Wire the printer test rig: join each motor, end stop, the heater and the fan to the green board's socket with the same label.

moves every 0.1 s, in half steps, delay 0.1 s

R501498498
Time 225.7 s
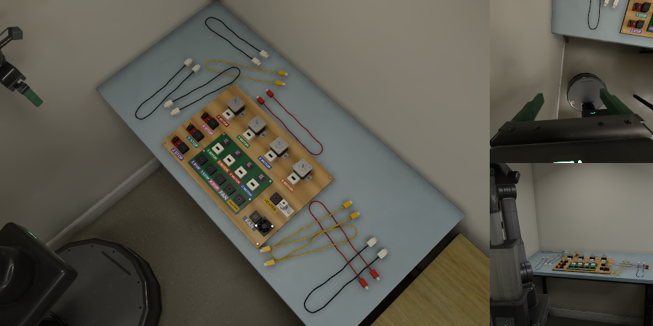C568 R342730403500600500580500440110e317643319

B503499499
B511495495
B521489490
R504502500 B532484486
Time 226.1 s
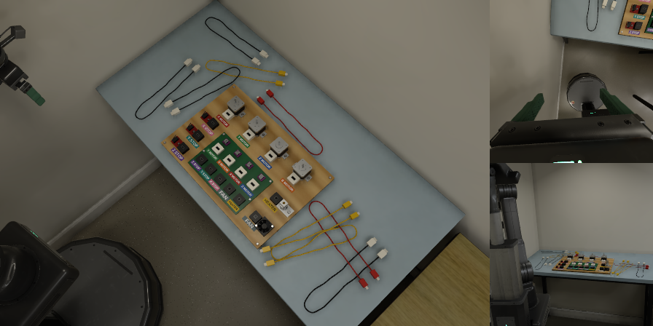C568 R345730404500600500579500439110e319643319

B541480483
B548476479
B553473476
B556471474
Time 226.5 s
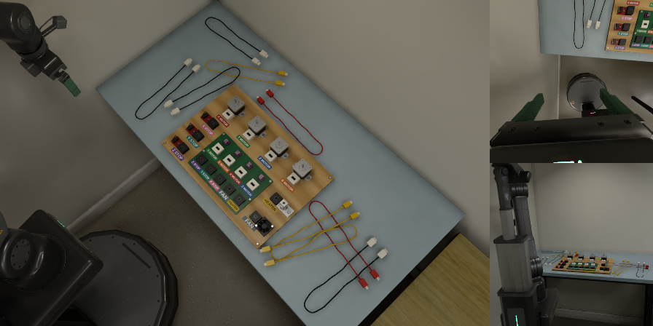C568 R371730411500600500576500435110e337643327

B558471474
B557471474
B555472475
B551474477
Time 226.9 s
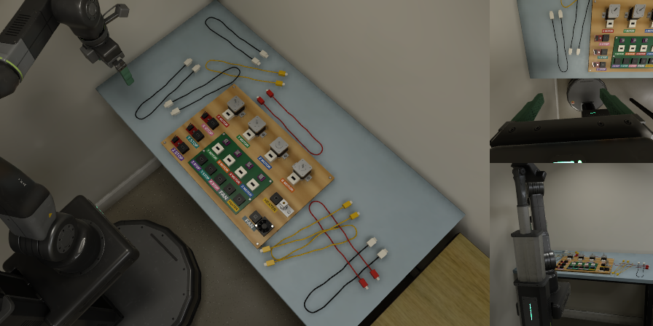C568 R407730417500600500571500429110e366643336

B545477480
B537482483
B528486487
B519491492
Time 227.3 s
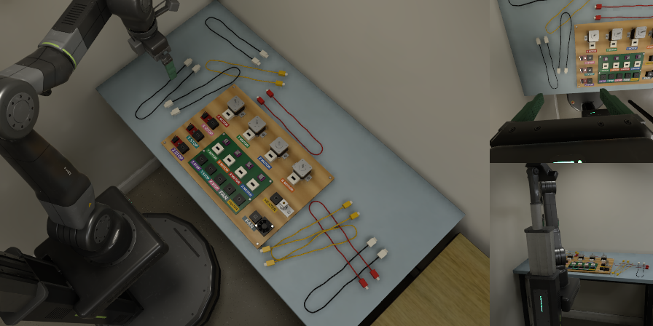C568 R433730420500600500566500425110e389643342

hold
hold
hold
hold
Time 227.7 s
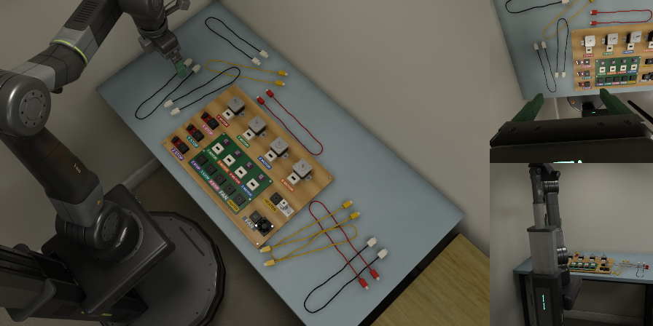C568 R437730420500600500566500425110e395643343

hold
hold
hold
R496514499497502509460
R491532501494506517460
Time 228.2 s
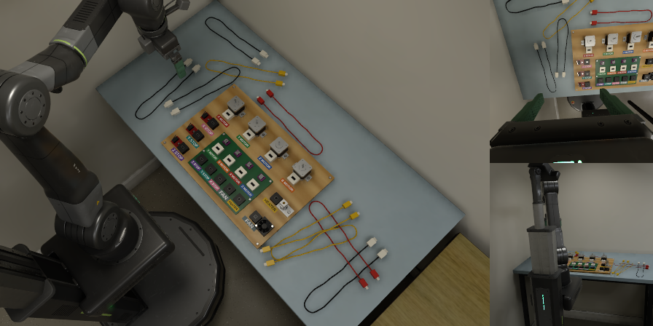C568 R437730420500600500566500425110e395643343

R490556505488506521460
R486576503485506524500
R485592505480506527460
R483598506478504526460
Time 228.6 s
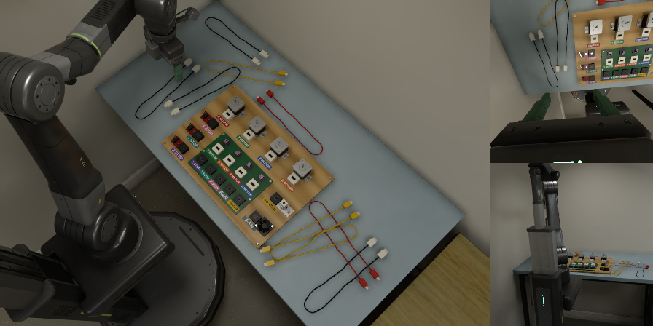C568 R435741421485599492562503422072e400646353

R483600506478504524461
R483600505479506522500
R485600505481506523500
R485600507481506523500
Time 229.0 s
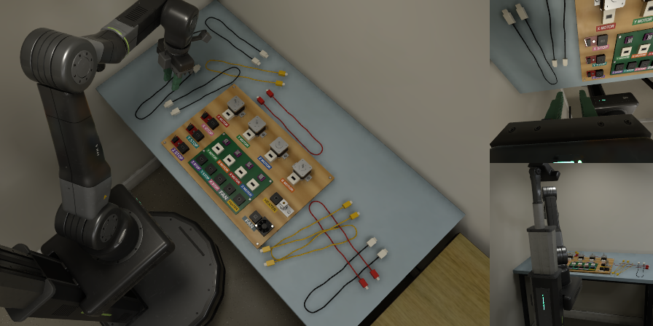C568 R431763423466591477559501419031e408657373

R485600505483508524500
R485596505485510524500
R489584502487510523500
R491568501491510520500
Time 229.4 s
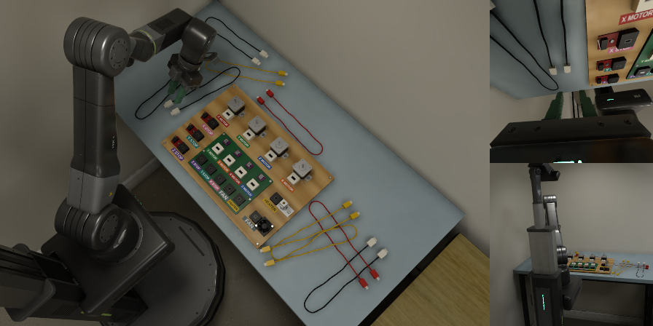C568 R428785425449580467554500416031e418673391

R496548501493506512500
R496532499495502507500
R499516497
hold
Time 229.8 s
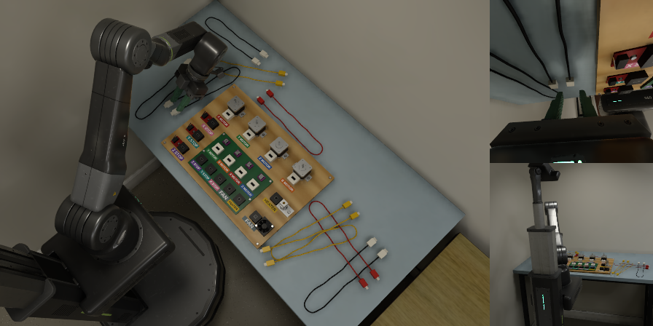C568 R427797425440572465550500413031e424684399

hold
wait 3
R499498496
hold
R499498497
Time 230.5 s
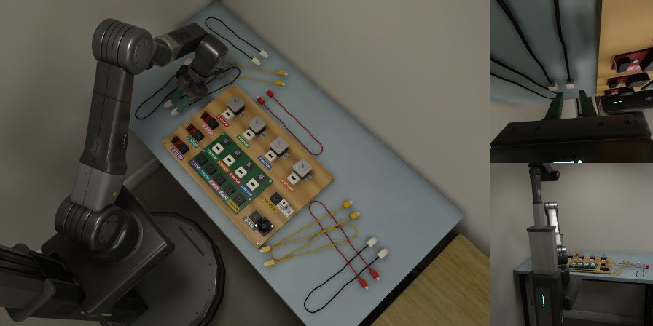C568 R427798425440572465550500413031e424684399

hold
R499498497
R499500497
R493516495499502502500
R487532495
R491530497499500502500
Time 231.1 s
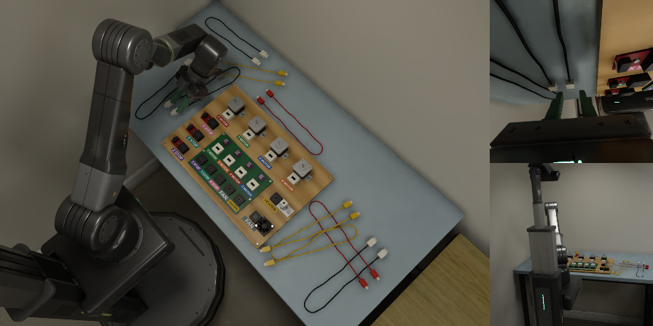C568 R426799425439571465549500413031e424685399

R495518496
hold
R499502497
R501498498500500500469
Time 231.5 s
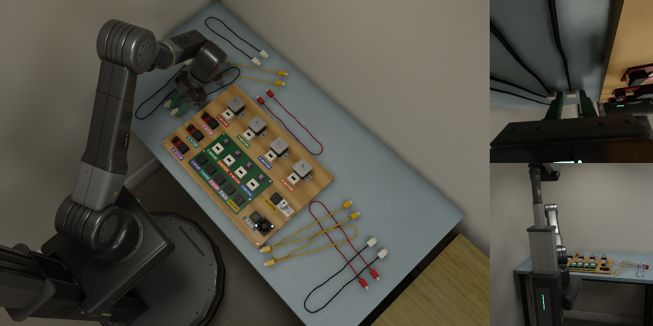C568 R425804424438570465549500413031e425688402

R501498498
hold
hold
hold
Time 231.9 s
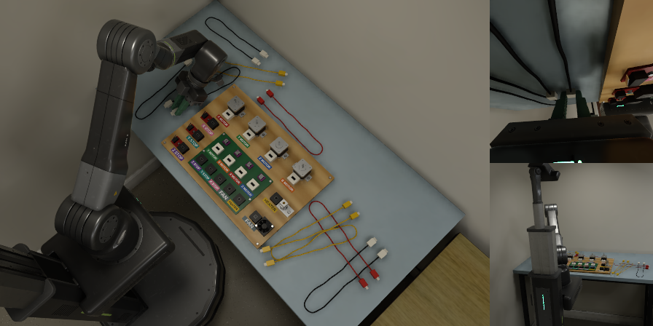C568 R425804424438570465549500413016e425688402

hold
R501484498507500498500
R502468501515502495500
R506462502525504490500
R510466502535506487500
R516468502543508482500
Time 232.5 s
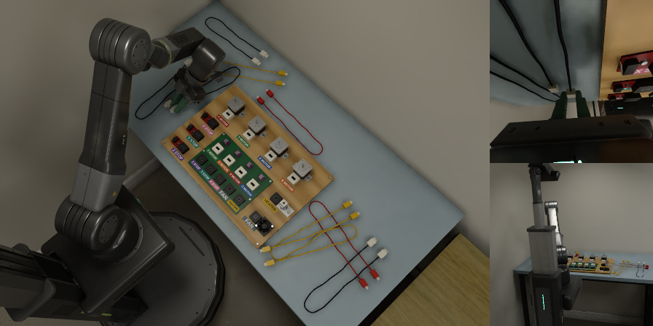C568 R425799425441576473548507413016e423681396

R523466502547510477500
R532468499546510474500
R542472496544510472500
R547476494541510468500
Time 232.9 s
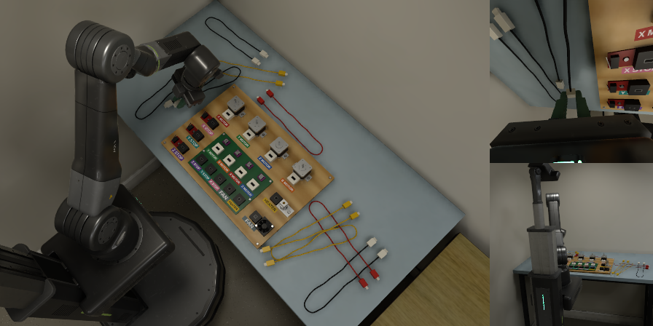C568 R430792425453588505545529416016e420666381

R554478492539512463500
R562484488534512459500
R566488484531512456500
R568492482525510454500
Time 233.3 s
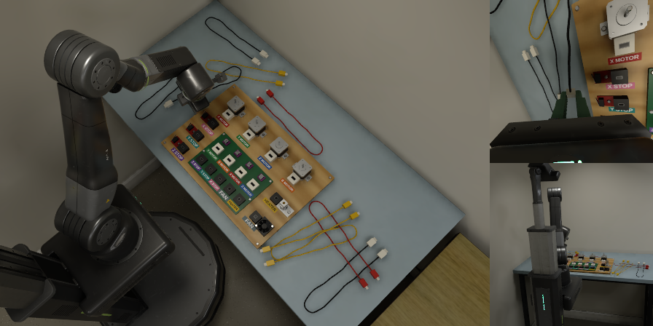C568 R442788424479592534548540422016e417656368

R571496481522510451500
R568502482517508449500
R563506480509508446500
R554512481501504445500
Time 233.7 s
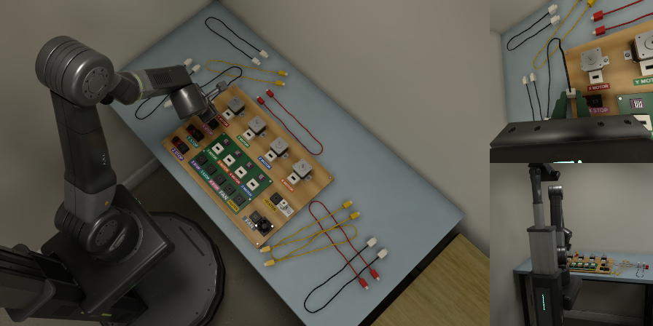C568 R457787420514586550557535425016e416654364

R542516485496502447500
R529516491496500454500
R519516494492498463500
R510516495492498476500
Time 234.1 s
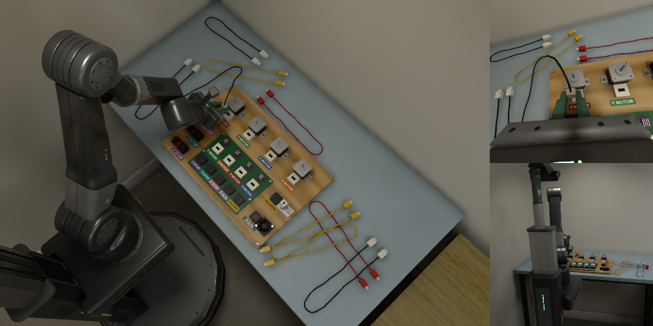C568 R467790417545575549564511424016e416657371

R504516495494500487500
R501510498
hold
hold
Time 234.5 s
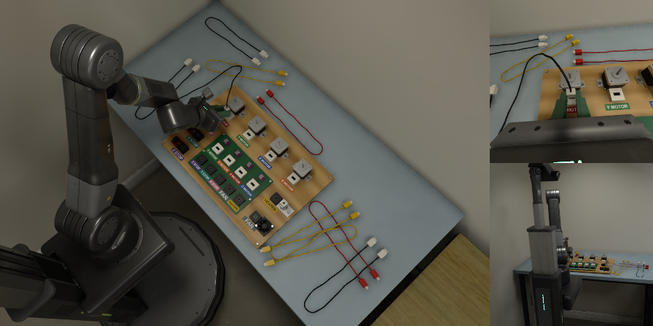C568 R468794417554571546565499424016e417661376

R499498497
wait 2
R501504498
R499508497
R499508497
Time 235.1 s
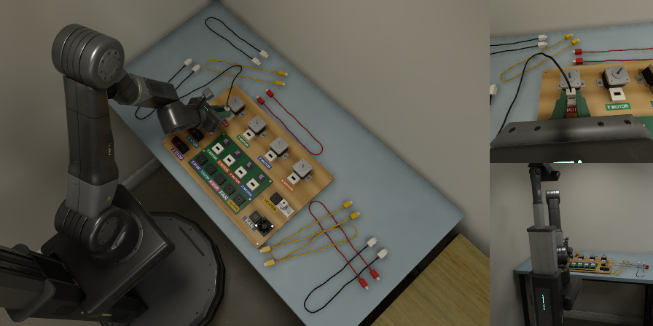C568 R469794417554571546565500424016e417661377

R498508499
R498510499
R500514500
R501518498
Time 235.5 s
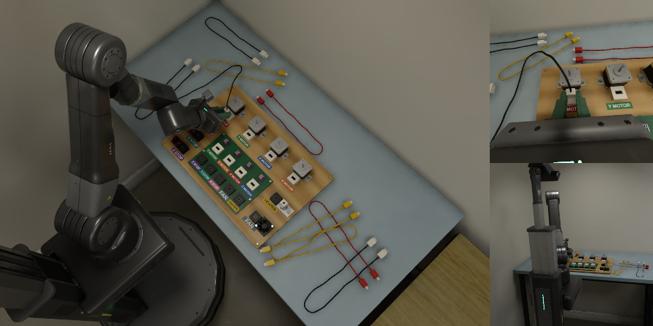C568 R468796417554570546565500424016e418663379

R500524500
hold
hold
hold
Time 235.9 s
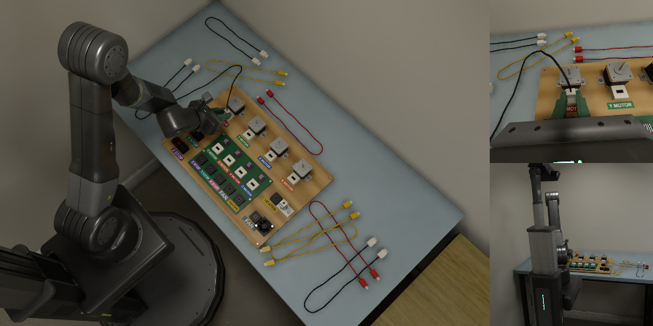C568 R468797417555569547565500424016e418665381

hold
R501504498
R500498500
R500496500
hold
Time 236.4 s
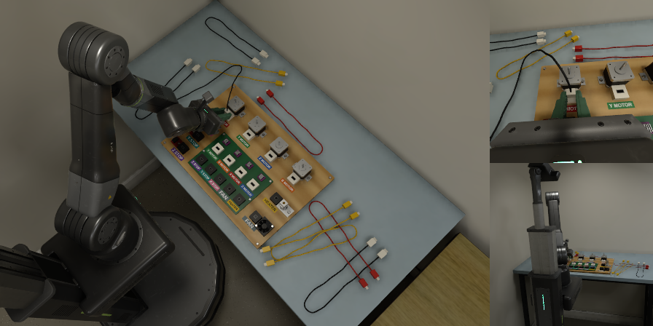C568 R468797417554571546565500424016e418664380

hold
R500496500500500500514
hold
hold
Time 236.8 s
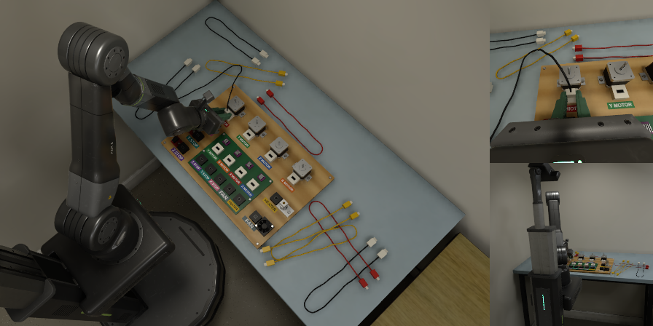C568 R468797417553571545565499424016e418664380

hold
R497488497503500499500
R494466493505498498500
R489442494509500503500
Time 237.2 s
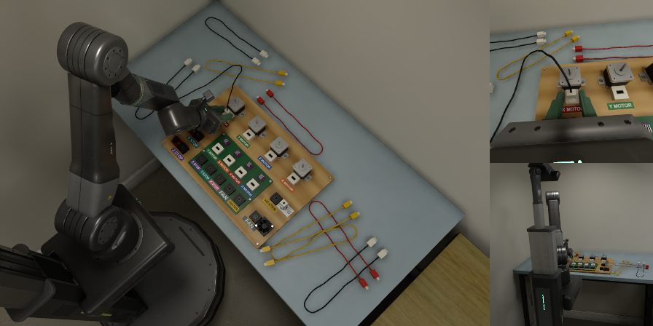C568 R468796417554571546565500424030e418663379

R482424496515502516500
R474416501519502528500
R466414507518498538500
R458416515514496543500
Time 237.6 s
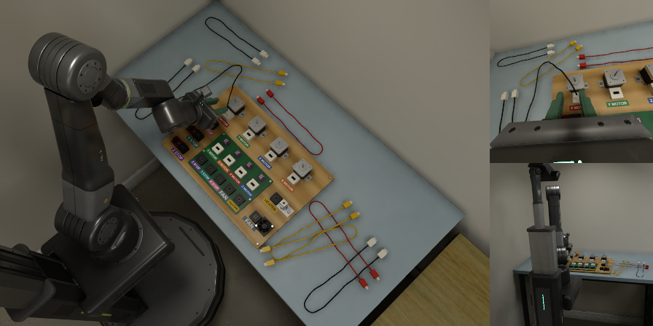C568 R465781417546571553564515425030e411652363

R448424526507492550500
R436438536500488553500
R433456544491486554500
R432474545481484553500
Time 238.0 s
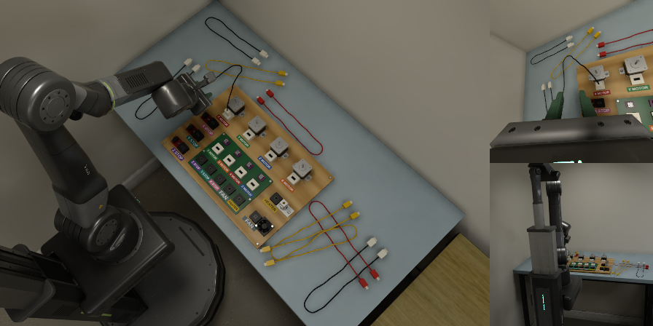C568 R454765422516579559557541429030e404645347

R435494544474482548500
R438508541468482546500
R444520537463482542500
R450528531460482539500
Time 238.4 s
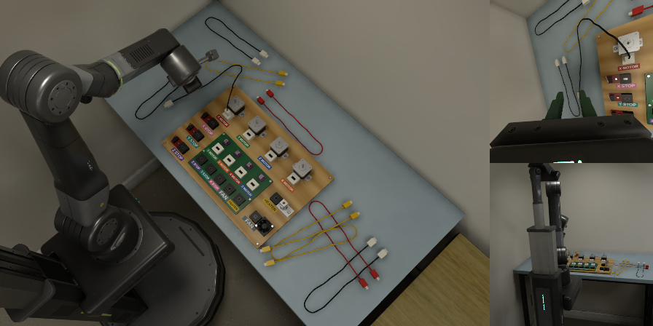C568 R440763431479588543549547427030e407648354

R458536523457484535500
R464542517454486532500
R469550510452488527500
R475554504451488525500
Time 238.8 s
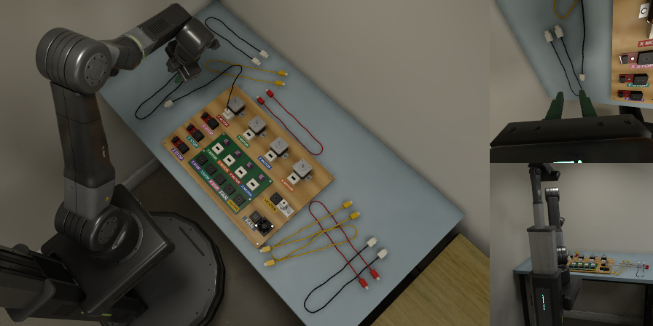C568 R431770436453588509548534419030e414659374

R479558499449488522500
R486562497450490520500
R491560495460492515500
R494554493471494511500
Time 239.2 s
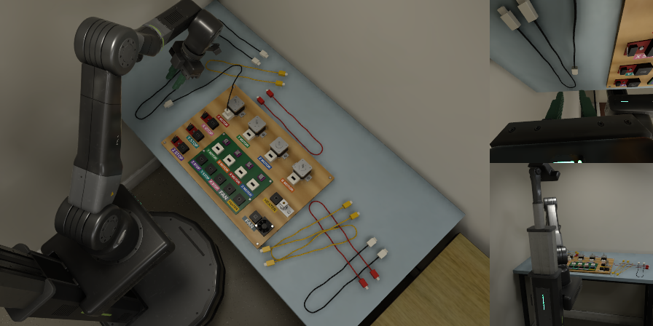C568 R426783437440575473551510414030e420678395

R496542494483498506500
R499532496
R501516496499500502500
R499504497500500500500
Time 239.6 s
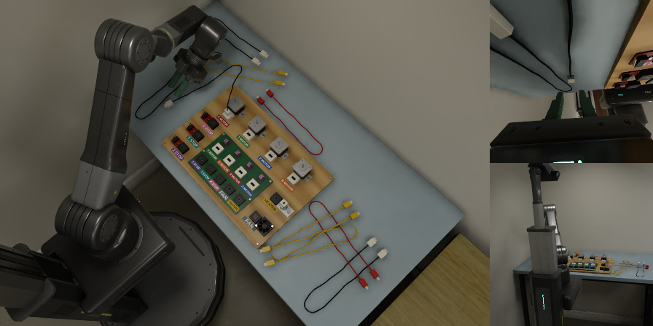C568 R426793437437567461553500415030e423690404

hold
hold
R491508490
R480516484
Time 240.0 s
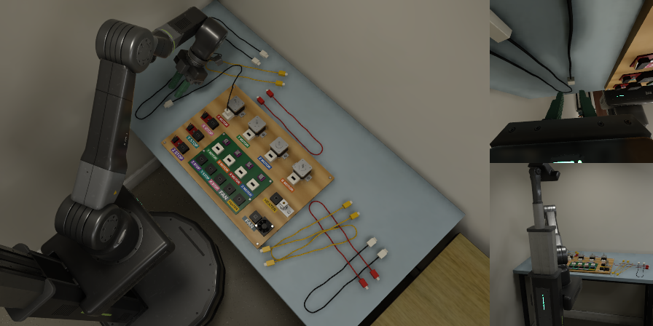C568 R425794437437567461553500415030e423690404

R475518482
R478518485
R483524487
R487532489
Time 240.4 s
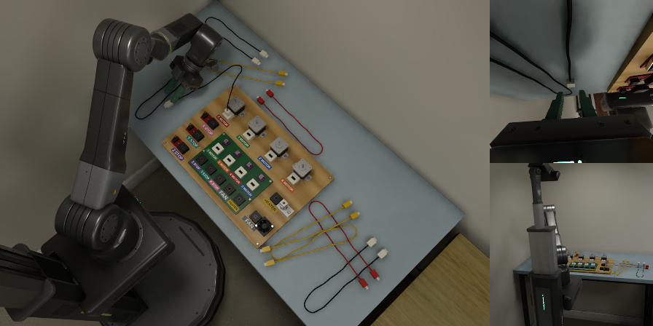C568 R421798434437567461553500415030e421690404

R490528492
R495518496
hold
hold
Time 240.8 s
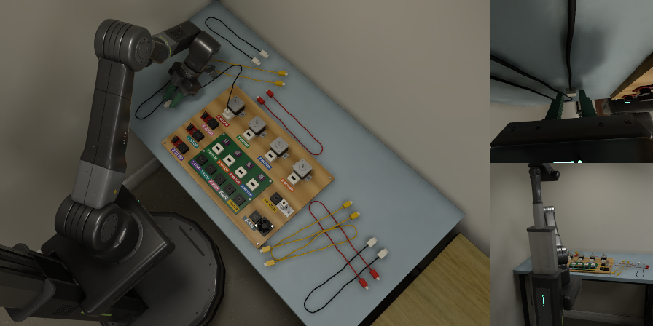C568 R419804432437567461553500415030e421693406

R501498498500500500470
hold
hold
hold
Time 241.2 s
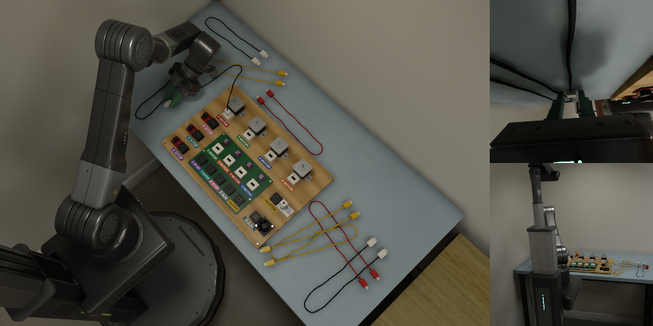C568 R419804432437567461553500415017e421693406

hold
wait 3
R499478496503500499500
R501458496508500495500
R507446494520500486500
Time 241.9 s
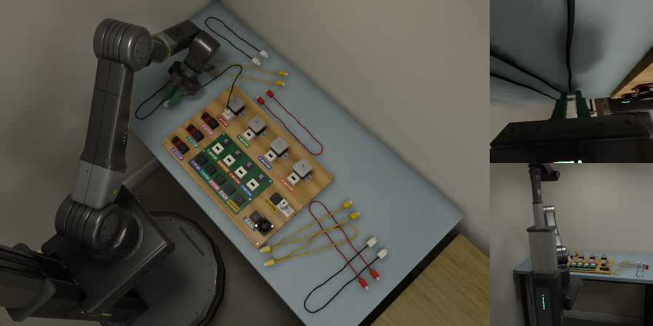C568 R419801432437568462553501415016e421691406

R512446491528498476500
R521444484535498468500
R530444477541498464500
R538444465542498460500
